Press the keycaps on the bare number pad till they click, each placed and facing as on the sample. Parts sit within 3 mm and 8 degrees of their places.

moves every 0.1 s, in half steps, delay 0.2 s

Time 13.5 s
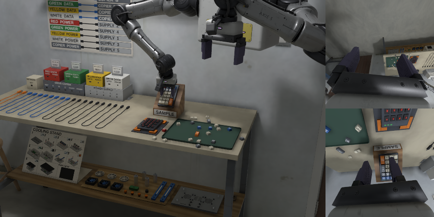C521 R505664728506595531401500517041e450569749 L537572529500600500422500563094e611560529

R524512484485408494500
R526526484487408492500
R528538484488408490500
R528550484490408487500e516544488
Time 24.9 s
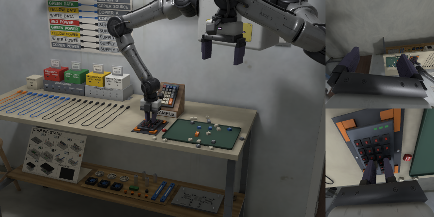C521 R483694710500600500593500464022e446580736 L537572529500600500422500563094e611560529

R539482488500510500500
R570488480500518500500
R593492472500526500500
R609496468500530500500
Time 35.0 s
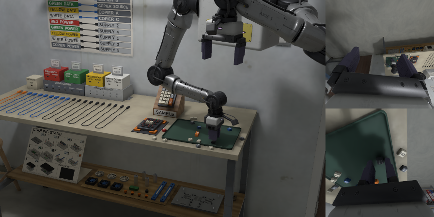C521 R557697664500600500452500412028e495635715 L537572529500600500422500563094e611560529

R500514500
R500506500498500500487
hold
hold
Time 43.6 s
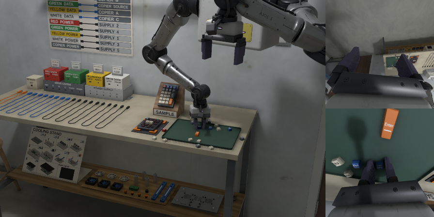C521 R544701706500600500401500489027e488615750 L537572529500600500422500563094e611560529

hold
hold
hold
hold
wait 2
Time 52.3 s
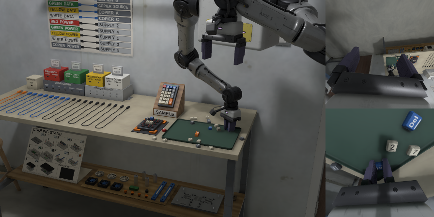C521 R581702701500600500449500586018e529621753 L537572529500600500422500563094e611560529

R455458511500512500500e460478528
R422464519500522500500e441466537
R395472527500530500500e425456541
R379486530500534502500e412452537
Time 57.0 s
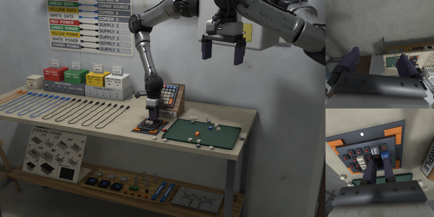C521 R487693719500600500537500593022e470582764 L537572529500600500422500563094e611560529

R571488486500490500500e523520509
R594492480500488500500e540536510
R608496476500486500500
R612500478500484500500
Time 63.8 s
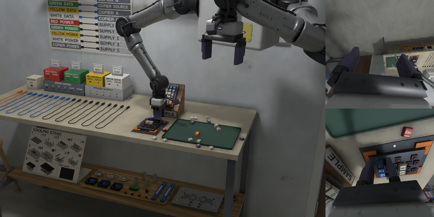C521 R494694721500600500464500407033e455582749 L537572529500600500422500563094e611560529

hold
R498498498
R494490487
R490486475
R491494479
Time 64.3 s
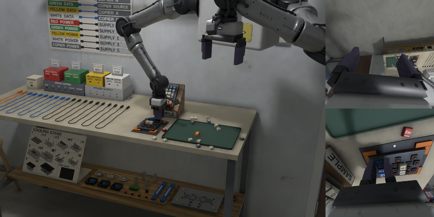C521 R494694721500600500463500407022e455582749 L537572529500600500422500563094e611560529

R497508492
R500516500
R502516500
hold
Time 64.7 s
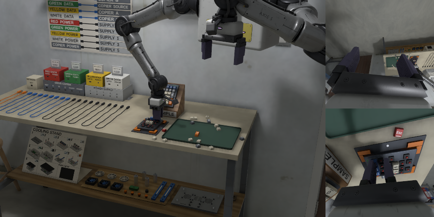C521 R492693717500600500463500407022e454582748 L537572529500600500422500563094e611560529

R500508500
hold
hold
R500494500498500500505
R502482500498502500500
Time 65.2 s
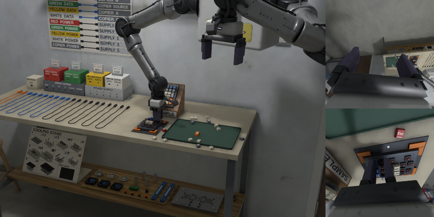C521 R492694717500600501464501407022e455583748 L537572529500600500422500563094e611560529

R517478508500510500500
R538482515500522500500
R568488524500538500500
R590492533500552500500
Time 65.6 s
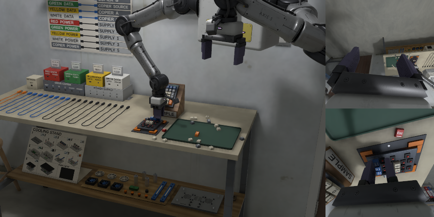C521 R495691718500600500459500409027e455581749 L537572529500600500422500563094e611560529

R603496540500560500500
R607500541500562500500
R609500541500564500500
R609500541500564500500e561542528
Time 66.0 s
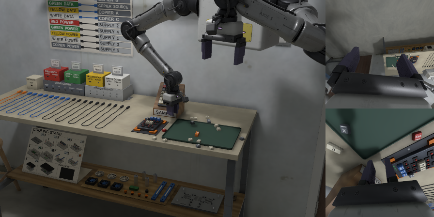C521 R514690725500600500427500431027e461586753 L537572529500600500422500563094e611560529

R609500541500564500500e567540527
R607500541500564500500
R603506540500560500500
R596514537500556500500
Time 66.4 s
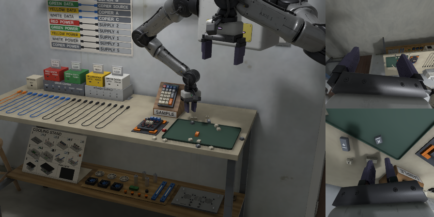C521 R538690734500600500404500473027e474595760 L537572529500600500422500563094e611560529

R577522527500546500500
R555526520500532500500
R532526514500520500500
R517522508500512500500
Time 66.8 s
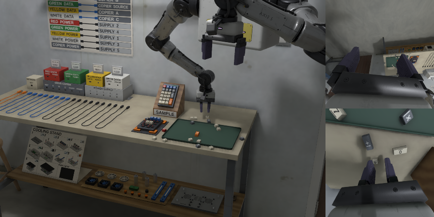C521 R556693741500600500400500510027e491601765 L537572529500600500422500563094e611560529

R507514503
hold
hold
hold
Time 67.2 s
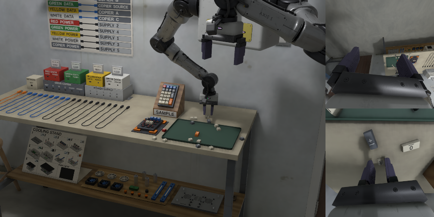C521 R560697742500600500402500518027e498603766 L537572529500600500422500563094e611560529

hold
R498512502
R497524507
R497526505e501514490
R498522502
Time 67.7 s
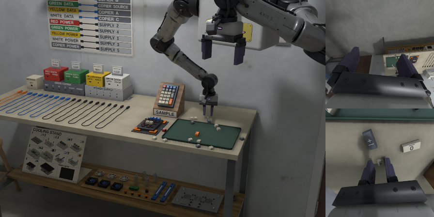C521 R559699743500600500402500517027e498604766 L537572529500600500422500563094e611560529

R500514502
R500506502502500500487
hold
hold
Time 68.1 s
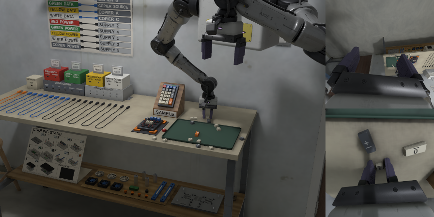C521 R559703744500600500402500517027e498606764 L537572529500600500422500563094e611560529

hold
hold
hold
R500498500
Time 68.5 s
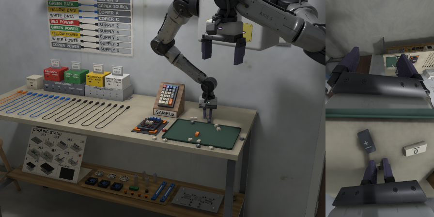C521 R559703744500600500402500517018e498606764 L537572529500600500422500563094e611560529

R500486500
R498472498
R481460493500502500500
R460454486
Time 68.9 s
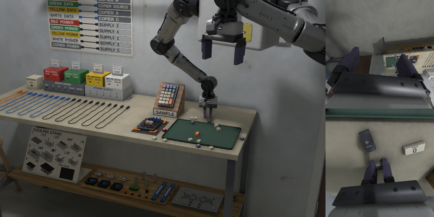C521 R559701743500600500402500517018e498606765 L537572529500600500422500563094e611560529

R428458474498504500500
R404468465498506500500
R389484459500508500500
R386496456500508500500
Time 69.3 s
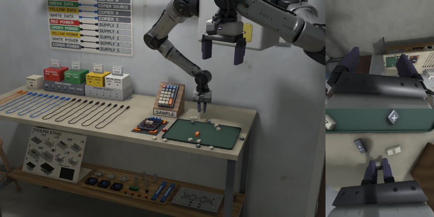C521 R548692740500600500402500520018e489599766 L537572529500600500422500563094e611560529

R385500456500508500500e427464472
R385500456500508500500
R383500456500508500500
R385500458500508500500
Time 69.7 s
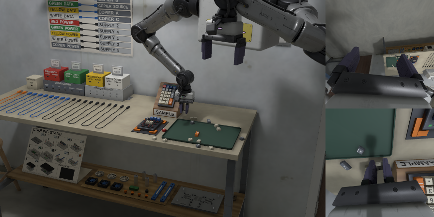C521 R523690730500600500403500526018e473590762 L537572529500600500422500563094e611560529

R385500458500508500500
R385500456498508500500
R389502458498508500500
R398504462500506500500
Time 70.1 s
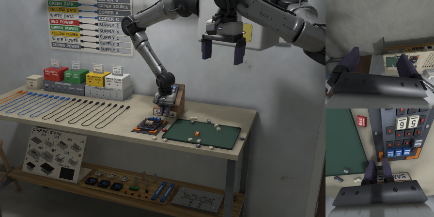C521 R499690721500600500405500532018e462582757 L537572529500600500422500563094e611560529

R419506471500504500500
R440508478500504500500
R464508487
R480508491
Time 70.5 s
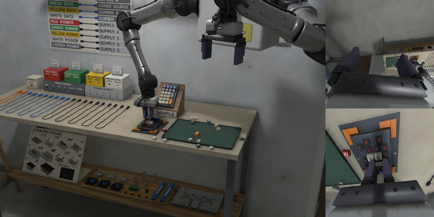C521 R479691714500600500407500536018e456577753 L537572529500600500422500563094e611560529

hold
hold
R500500500
hold
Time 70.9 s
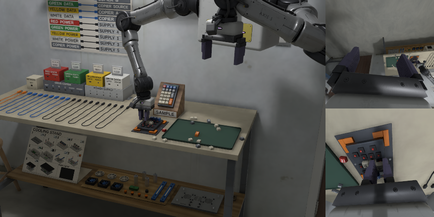C521 R475693712500600500407500536018e455577752 L537572529500600500422500563094e611560529

hold
R500504502
R500508502
R500508502
R500506500500502500514
R500502500500502500505
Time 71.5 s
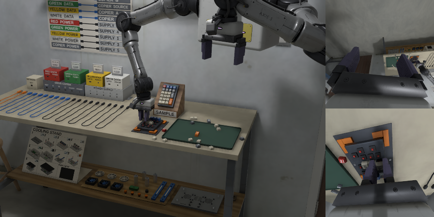C521 R475694713500600500407500536018e455578752 L537572529500600500422500563094e611560529

hold
hold
hold
hold
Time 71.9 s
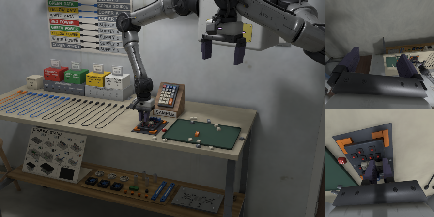C521 R475694713500600500407500537020e456579752 L537572529500600500422500563094e611560529

R504500499
R515492494
R525486490
R519494493
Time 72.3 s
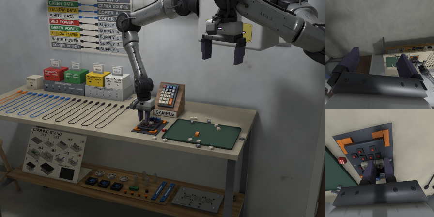C521 R475694712500600500407500537023e456579752 L537572529500600500422500563094e611560529

R508508497
R502516500
R500514500
R500508500
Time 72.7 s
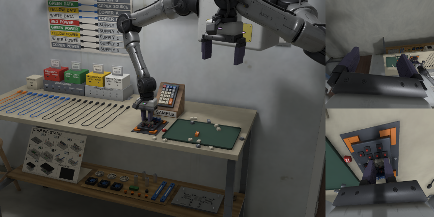C521 R479694711500600500407500537023e456580752 L537572529500600500422500563094e611560529

R500508500
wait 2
R500494500500500500505
R504482501
R520478509500510500500
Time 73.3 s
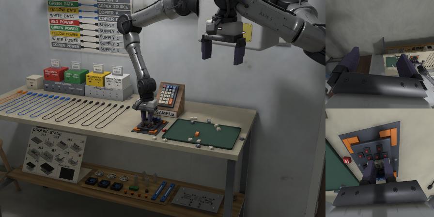C521 R479694711500600500407500537022e456581752 L537572529500600500422500563094e611560529

R541482520500524500500
R574488534500540500500
R598492546500554500500
R613496554500564500500e538522527
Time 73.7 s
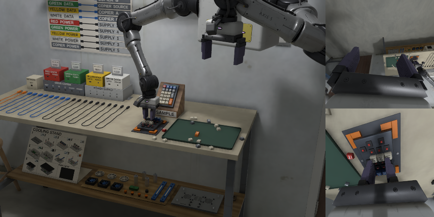C521 R483691713500600500410500545027e457578753 L537572529500600500422500563094e611560529

R619500555500568500500
R621500553500568500500
R621502555500568500500
R613506554500566500500
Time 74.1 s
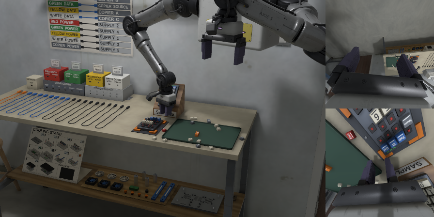C521 R506690724500600500438500579027e465582759 L537572529500600500422499563094e611560529

R604514550500560500500
R584522538500548500500e571526528
R563526529500536500500e557524516
R537526519500522500500
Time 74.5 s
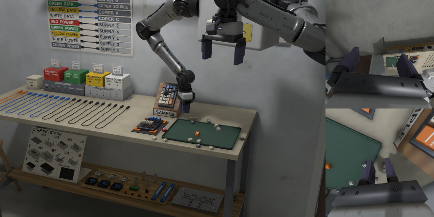C521 R530691735500600500482500598027e482588769 L537572529500600500422499563094e611560529

R520522511500512500500
R508514503
hold
hold
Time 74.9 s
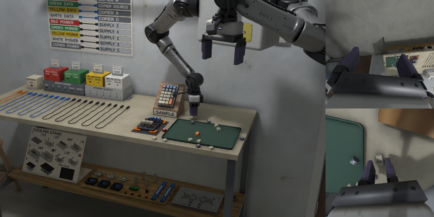C521 R540696740500600500501500600027e491592771 L537572529500600500422500563094e611560529

hold
hold
R498512498500502500500
R498524498500504500500
R500526498
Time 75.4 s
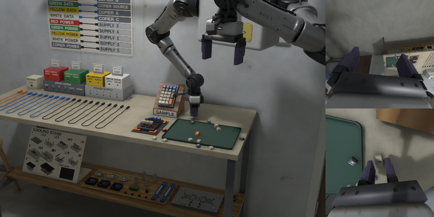C521 R540697740500600500501500600027e492593771 L537572529500600500422500563094e611560529

R502522500
R500514500
R500506498500500500487
hold
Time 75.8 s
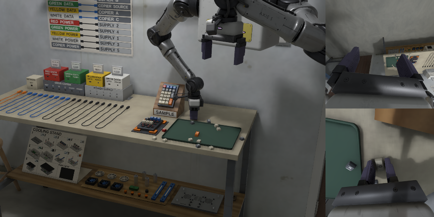C521 R540702739500600500503500600027e494596770 L537572529500600500422500563094e611560529

hold
hold
R500498502
R500486502
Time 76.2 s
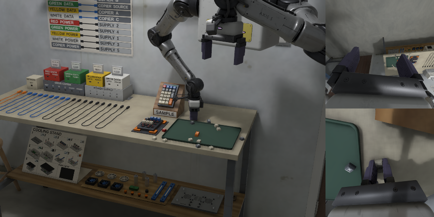C521 R540703739500600500503500600018e494596770 L537572529500600500422500563094e611560529

R496472499500500500496
R480460491500504500500
R461454479500506500500
R434458465500510500500
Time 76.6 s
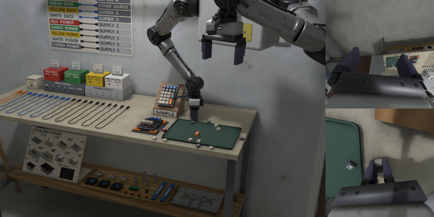C521 R540700739500600500503500600018e493594771 L537572529500600500422500563094e611560529

R412468452500512500500e430472478
R399484444500514500500e429478470
R394496441500516500500
R392500441500516500500
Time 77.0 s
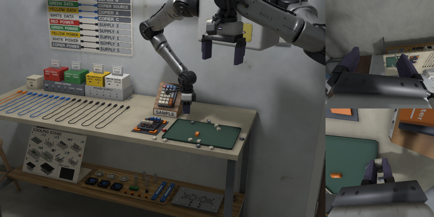C521 R527691732500600500510500600018e481587769 L537572529500600500422500563094e611560529

R391500443500516500500
R390500441500516500500
R395500443500516500500
R399502444498516500500
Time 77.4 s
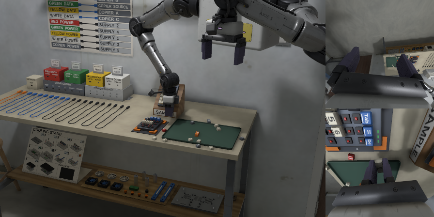C521 R504690720500600500521500598018e469584763 L537572529500600500422500563094e611560529

R406504449498514502500
R423506459500510502500
R445508470500508500500
R467508483500506500500
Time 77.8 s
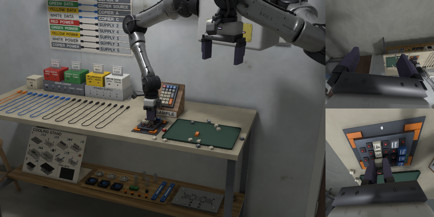C521 R482691708500600500532500595018e462582757 L537572529500600500422500563094e611560529

R482506490
R493504497
R498502498
hold
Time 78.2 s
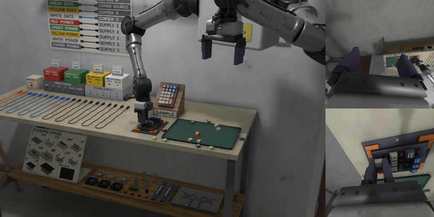C521 R473692704500600500536500593018e461584755 L537572529500600500422500563094e611560529

hold
hold
R500502500e495500495
R502506500
R500512500
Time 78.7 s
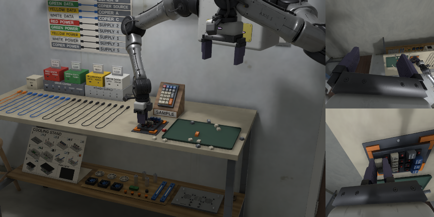C521 R473693703500600500536500593018e461584755 L537572529500600500422500563094e611560529

R500516500
R500512500
R500506500500500500515
R500502500500500500504
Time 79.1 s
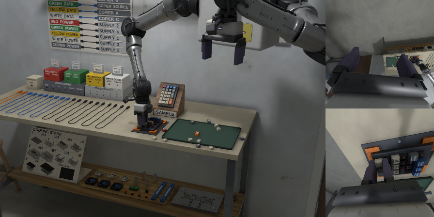C521 R473695703500600500536500593018e461586754 L537572529500600500422500563094e611560529

hold
hold
R500498500
R500492500
